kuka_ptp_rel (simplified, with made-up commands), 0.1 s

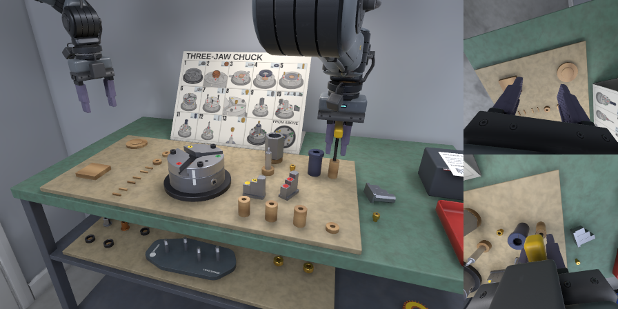R joints -7 -1 8 88 -3 -81 -6, 377 -294 90, 0 0 -100, 1 -100 0, 22. L joints 18 56 -50 101 -68 -37 -1, 331 330 160, 0 0 -100, 91 -40 0, 62. Torso joints 786. Base. Camera -302 -285 382, 85 31 -43, 33 -94 -2

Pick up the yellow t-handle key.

R: PTP_REL {A1 -0.37, A2 -0.15, A3 0.09, A4 2.17, A5 -0.08, A6 -1.79, A7 -0.02}
R: GRIP(0.0)
